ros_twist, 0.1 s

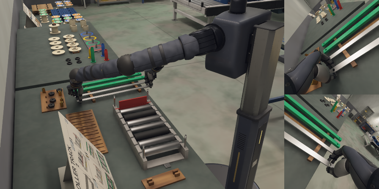R 493 120 28, 0 0 -100, 94 -34 0, 15, tips 15 31 125, 24 61 126, 6 61 126, -10 40 66, -21 39 59. L 640 519 27, 0 0 -100, -94 34 0, 15, tips 15 -31 125, 24 -61 126, 6 -61 126, -10 -40 66, -22 -39 60. Base. Camera -620 1219 830, 64 -60 -49, -69 -73 -2

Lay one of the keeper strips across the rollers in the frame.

right_twist: {linear: {x: 0.000, y: 0.000, z: 0.000}, angular: {x: 0.00, y: 0.00, z: 0.00}}
right_gripper: {position: 0.000}
right_thumb: {thumb_x: 0.005, thumb_y: 0.043, thumb_z: -0.014}
right_index: {index_x: -0.001, index_y: -0.021, index_z: -0.006}
right_middle: {middle_x: 0.000, middle_y: -0.019, middle_z: -0.003}
right_ring: {ring_x: 0.001, ring_y: 0.004, ring_z: -0.021}
right_little: {little_x: 0.003, little_y: 0.005, little_z: -0.020}
left_twist: {linear: {x: 0.000, y: 0.000, z: 0.000}, angular: {x: 0.00, y: 0.00, z: 0.00}}
left_gripper: {position: 0.000}
left_thumb: {thumb_x: 0.005, thumb_y: -0.049, thumb_z: -0.012}
left_index: {index_x: -0.003, index_y: 0.013, index_z: -0.008}
left_middle: {middle_x: 0.000, middle_y: 0.016, middle_z: -0.009}
left_ring: {ring_x: 0.000, ring_y: 0.000, ring_z: -0.021}
left_little: {little_x: 0.008, little_y: 0.000, little_z: -0.020}
cmd_vel: {linear: {x: 0.000, y: 0.000}, angular: {z: 0.00}}
